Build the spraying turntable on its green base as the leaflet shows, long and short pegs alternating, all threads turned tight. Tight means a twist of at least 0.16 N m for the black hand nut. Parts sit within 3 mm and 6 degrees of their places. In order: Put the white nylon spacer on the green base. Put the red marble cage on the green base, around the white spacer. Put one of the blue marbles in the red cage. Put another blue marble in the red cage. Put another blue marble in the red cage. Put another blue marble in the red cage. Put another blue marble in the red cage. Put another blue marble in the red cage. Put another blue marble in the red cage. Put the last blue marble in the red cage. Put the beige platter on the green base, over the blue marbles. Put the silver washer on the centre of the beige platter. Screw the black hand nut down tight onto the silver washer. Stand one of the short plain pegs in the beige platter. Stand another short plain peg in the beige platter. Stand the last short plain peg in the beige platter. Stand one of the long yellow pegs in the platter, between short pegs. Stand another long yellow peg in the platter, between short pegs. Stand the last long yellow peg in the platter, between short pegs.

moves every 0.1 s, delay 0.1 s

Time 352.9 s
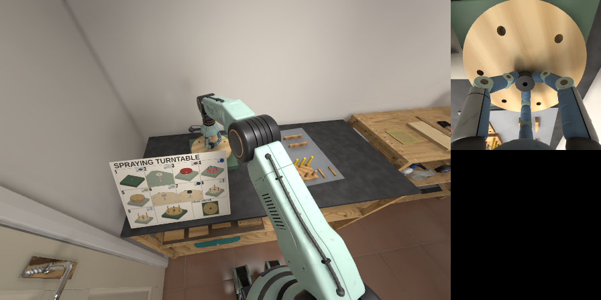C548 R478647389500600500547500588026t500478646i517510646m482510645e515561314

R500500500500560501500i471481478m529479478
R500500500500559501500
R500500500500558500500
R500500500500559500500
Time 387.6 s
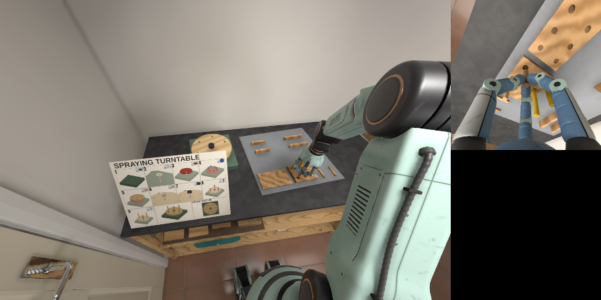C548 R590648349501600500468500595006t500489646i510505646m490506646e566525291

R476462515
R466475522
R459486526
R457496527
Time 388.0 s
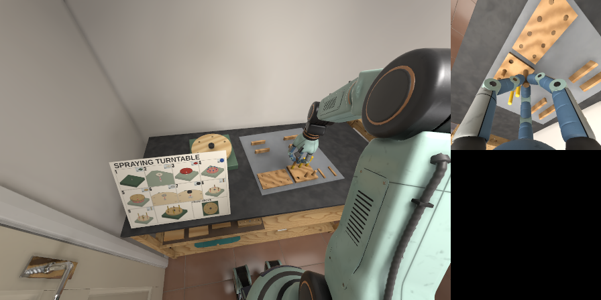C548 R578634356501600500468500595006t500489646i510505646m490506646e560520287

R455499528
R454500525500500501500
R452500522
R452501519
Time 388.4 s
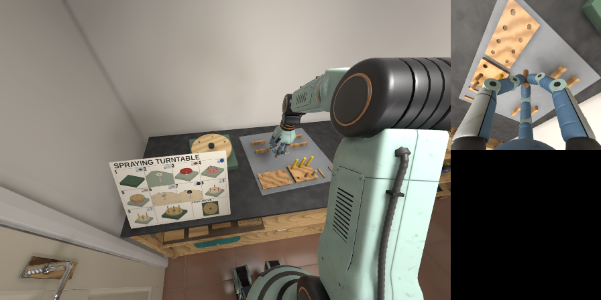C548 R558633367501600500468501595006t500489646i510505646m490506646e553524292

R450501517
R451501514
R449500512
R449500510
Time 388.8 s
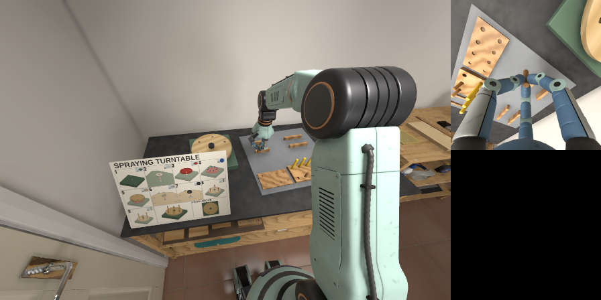C548 R536634374501600499468501595006t500490646i510505646m490506646e545528297

R449500509
R448500508
R449500506
R453500505
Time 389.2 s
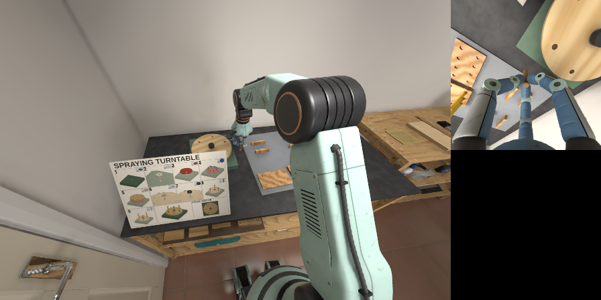C548 R513634377501600500468501595006t500490646i510505646m490506646e535533301

R459501503
R470501502
R482500502
R492500501
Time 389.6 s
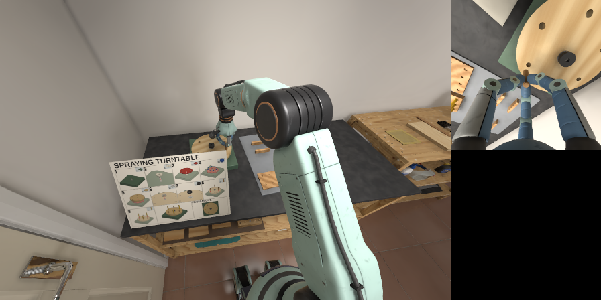C548 R498634379501600500468501595006t500490646i510505646m490506646e527538303

R498500500500500501500
hold
hold
hold
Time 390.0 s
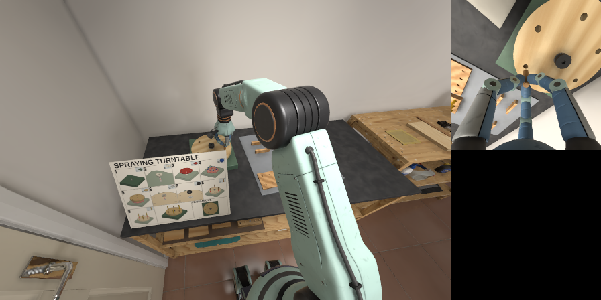C548 R496634379500600500468500595006t500490646i510505646m490506646e526539304

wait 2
R500506500
R500511500
R500513500
R500513500
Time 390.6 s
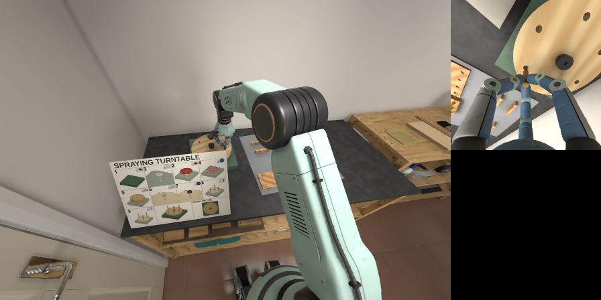C548 R496636379500600500468501595006t500490646i510505646m490506646e526539304

R500511500
R500509500
hold
hold
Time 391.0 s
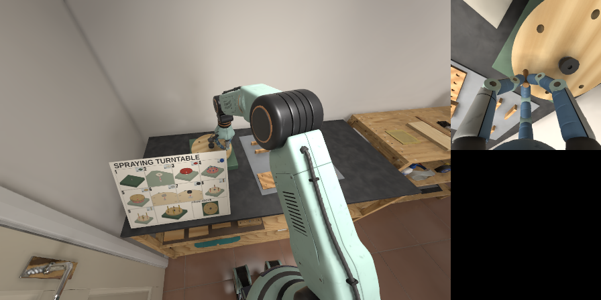C548 R496641379500600500468500595006t500490646i510505646m490506646e526541305

hold
R500502500
R500505500
R500506500
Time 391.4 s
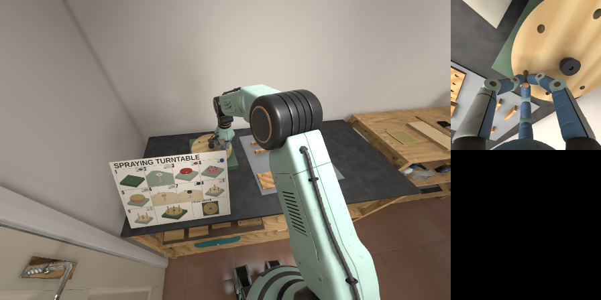C548 R496642379500600500468500595006t500490646i510505646m490506646e526541306

R500505500
R500503500
Rt500511495i485492491m515493492
Rt500504498i495497497m505498497
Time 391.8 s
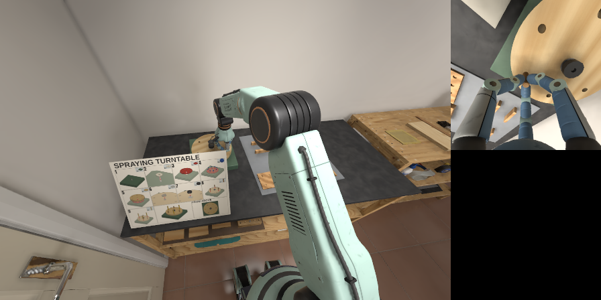C548 R496644379500600500468500595006t500489646i510505646m490506646e525542306

Rt500499500i501500500m499500500
Rt500497500i503501500m497501500
Rt500495500i504502500m496502500
Rt500494500i505503500m495503500
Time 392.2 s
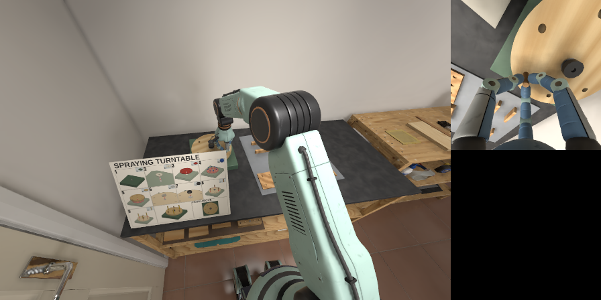C548 R496644379500600500468500595011t500487646i512506646m488507646e525542306

Ri504503500
hold
hold
hold
R500493500
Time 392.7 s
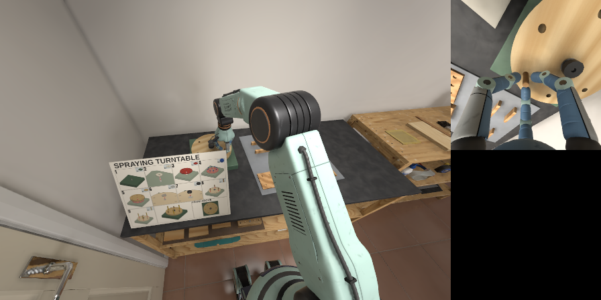C548 R496644379500600500468500595022t500482646i516509646m483509646e525542306

R501486500
R510478499
R522476498
R537484498t500504499i494497498m505497498
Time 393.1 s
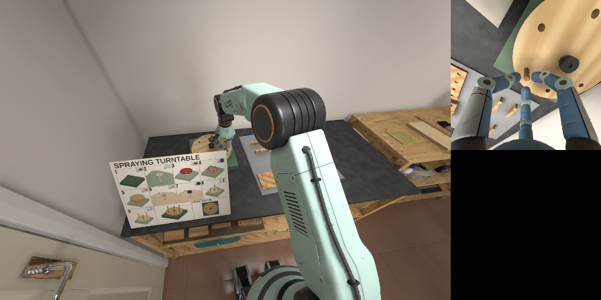C548 R498638379500600500468500595022t500481646i516509646m483510646e527539304

R549495498t500499500i499500500m500501500
R554499498t500505498i493496497m507496497
R556500497t500499501i502501501m499501501
R556500496
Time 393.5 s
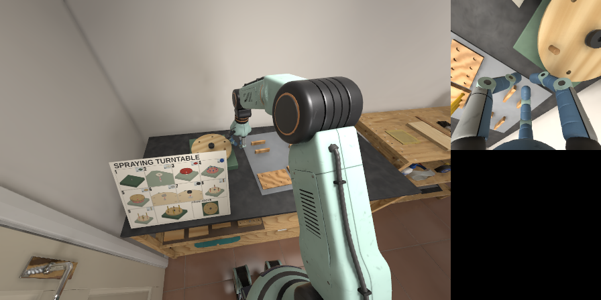C548 R517634378500600500468500595017t500483646i513508645m486509645e536533301

R555500495500500499500
R554500492
R555500489
R554500486
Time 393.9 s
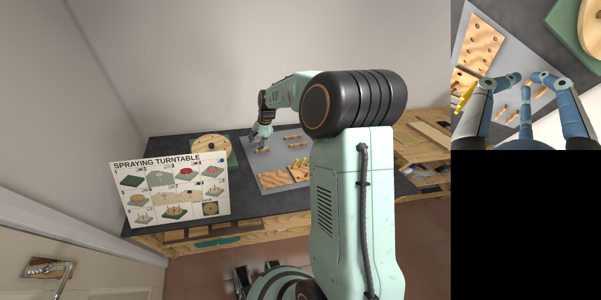C548 R542634376500600500468500595019t500483647i515509646m485509646e546529299

R553500483
R551500480
R550499479
R549500477
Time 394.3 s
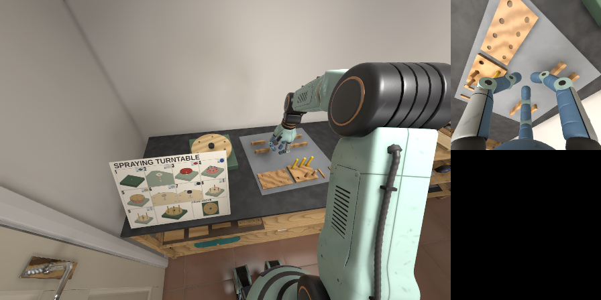C548 R565634368500600500468500595020t500483647i515509646m485509646e555525294

R549500474
R548500474
R547502474
R539509478
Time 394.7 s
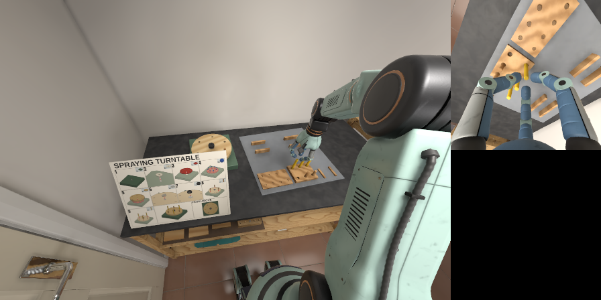C548 R587634358500600500468499595020t500483647i515509646m485509646e563522289

R531517484
R518520491
R506516497
R500509500
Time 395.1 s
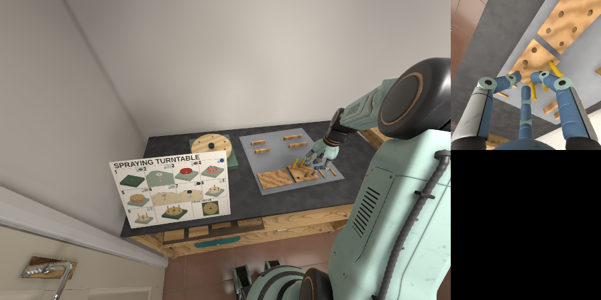C548 R600640351499600500468500595020t500483647i515509646m485509646e569523289

hold
hold
hold
hold
R500504500
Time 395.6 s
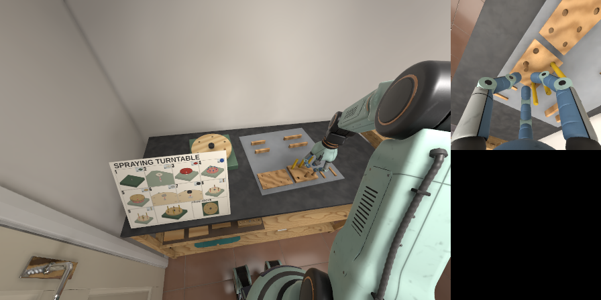C548 R601642351500600500468500595020t500483647i515509646m485509646e569524290

R500510500
R500518500
R500523501
R500522501
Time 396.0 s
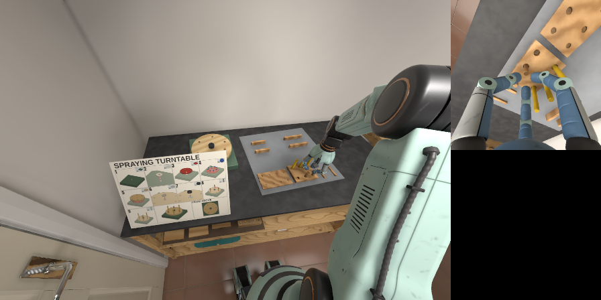C548 R601648350500600500468500595020t500483647i515509646m485509646e570526292

R500518500
R500513499
R500509500
R500505500
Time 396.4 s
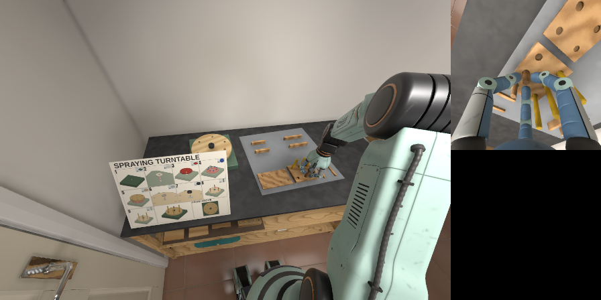C548 R601655350500600500468500595020t500483647i515509646m485509646e572530296

R500502500
hold
Rt500505500i496498500m503498500
hold
Rt500505500i496498500m504498500
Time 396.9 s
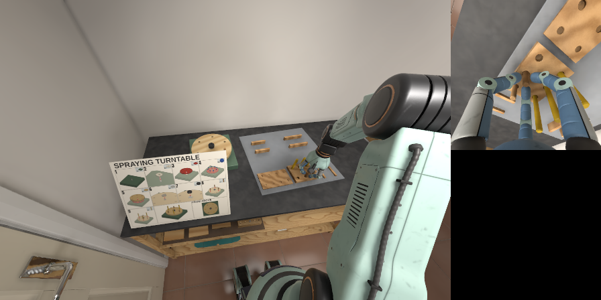C548 R601656350500600500468500595019t500483647i515509646m485509646e572530296

Rt500505500i496497500m504498500
Rt500505500i496497500m504498500
Rt500501500i499499500m501499500
Rt500506496i492495495m508495495
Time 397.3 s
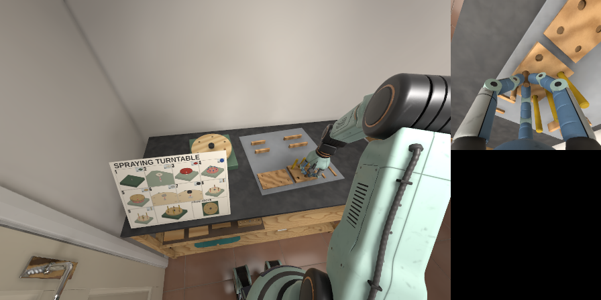C548 R601656351500600500468500595009t500489647i511507647m488507647e572530296

Rt500512492i484491489m515491489
Rt500516490i480489486m520489486
Rm519490488
Rt500514492m518490488
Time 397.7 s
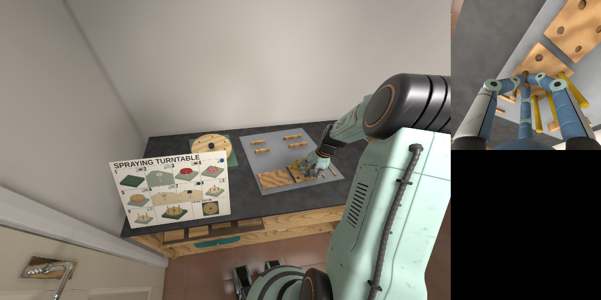C548 R601656350500600500468500595006t500490646i510506646m490506645e572530296

hold
hold
R500494500
R500485500
R499471500
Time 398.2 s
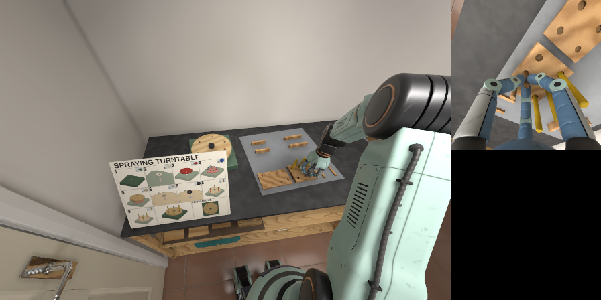C548 R600655350500600500468500595006t500490646i510506646m490506645e572530296

R497459501
R490453504
R481453507
R469461512
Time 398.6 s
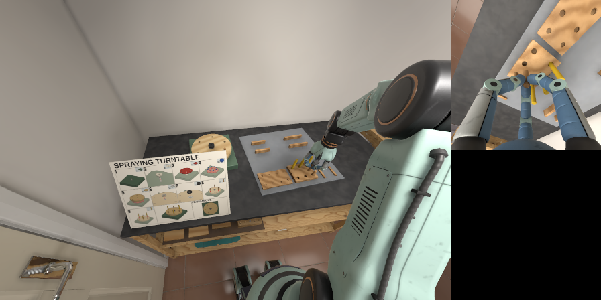C548 R599639351500600501468500595006t500490646i510506646m490506645e568523289

R459473516
R453485518
R450494520
R448499520
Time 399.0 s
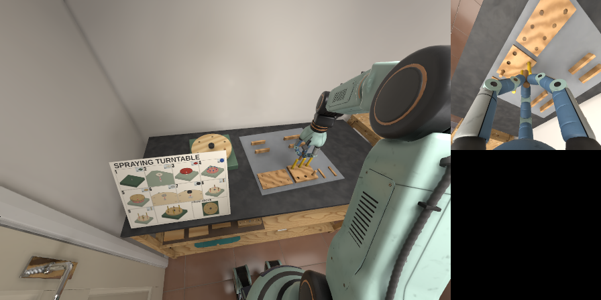C548 R582626358501600500468500595006t500490646i510506646m489506645e560519285

R448500520
R448500519
R448500518
R449500516
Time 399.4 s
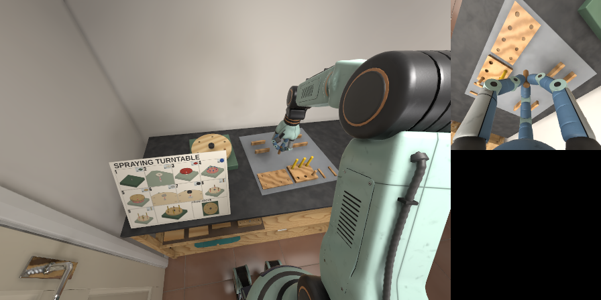C548 R559626366501600500468501595006t500490646i510506646m489506645e552521289

R447501515
R446500513
R446500511
R447500510
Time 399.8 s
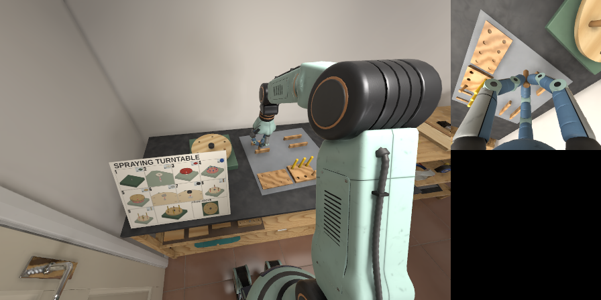C548 R536626372501600500468501595006t500490646i510506646m489506645e544525294

R446501509
R446500507
R446500505
R445500504
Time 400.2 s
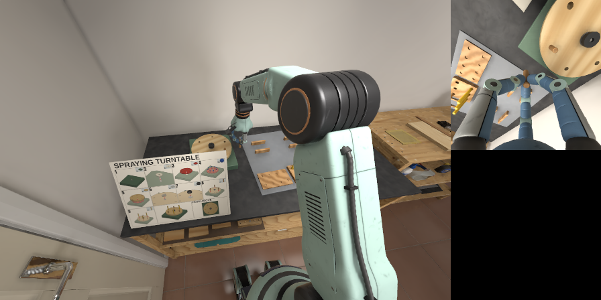C548 R512626376501600500468501595006t500490646i509506646m489506645e534530298

R445500503
R445500502m519491488
R446500501
R445500501
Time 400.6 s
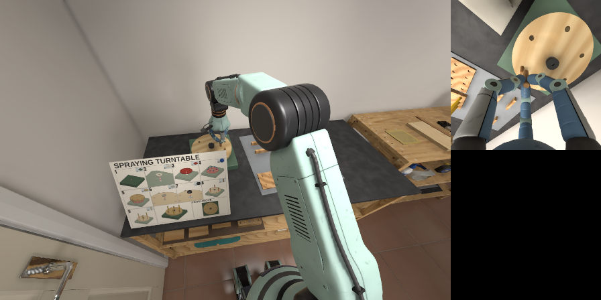C548 R488626377501600500468501595006t500490646i510506646m490506645e523538301

R446502502500500502500
R454509502
R463515501
R478517501
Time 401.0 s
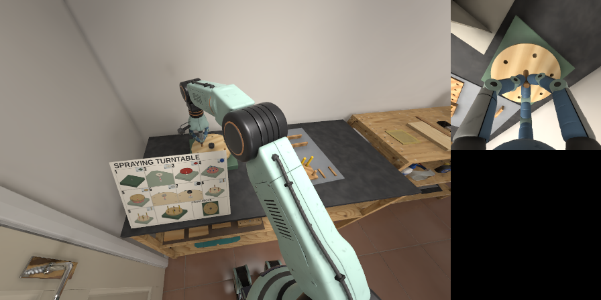C548 R465627377500600499468501595006t500490646i510506646m490506645e511549305

R492515500501500500500
R499508500
R500503500
hold
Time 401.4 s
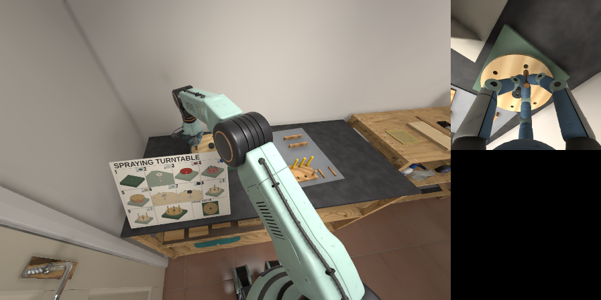C548 R459633377500600500468500595006t500490646i510506646m490506645e507555306

hold
hold
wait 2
R500506500
R501513500
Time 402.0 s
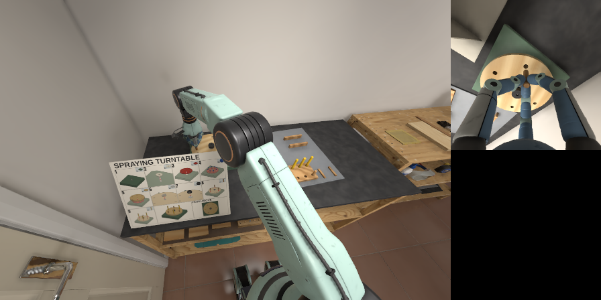C548 R459633377500600500468500595006t500490646i510506646m490506645e507555306

R501515501
R500514501
R500512500
R500508500
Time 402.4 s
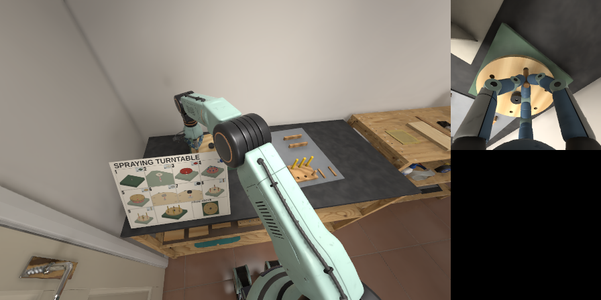C548 R460639377500600500468500595006t500490646i510506646m490506645e507556307

R500504500
hold
hold
hold
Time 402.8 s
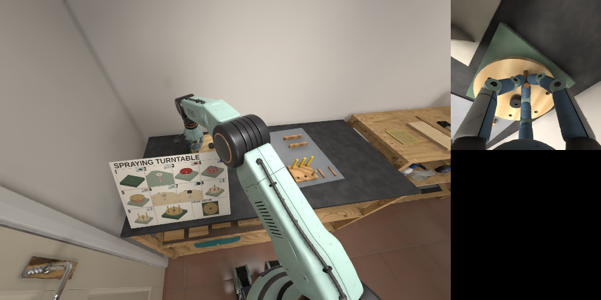C548 R460642377500600500468500595006t500490646i510506646m490506645e507557307

R500502500
R500505500t500513493i480490486
R500506500
R500505500
R500503500
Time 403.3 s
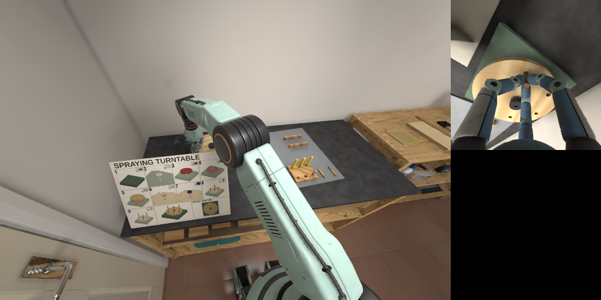C548 R460643377500600500468500595006t500490646i509506646m490506645e507558307

hold
hold
hold
R501500499
